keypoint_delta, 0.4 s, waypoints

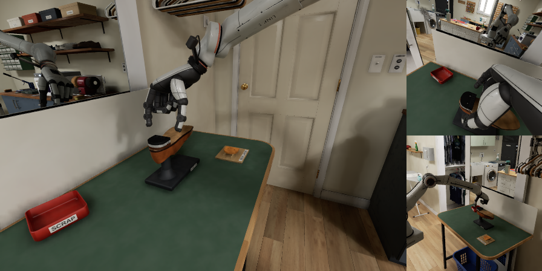R -131 181 559, -17 94 -31, -90 -2 43, 60, tips 21 11 177, 21 122 178, 9 62 106, -14 57 94, -31 56 85. Camera 1263, -1 38 93, 100 3 0

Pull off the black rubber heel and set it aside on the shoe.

R489529510494500500506500496t500507500i501494500m500500499r500500500l501500499
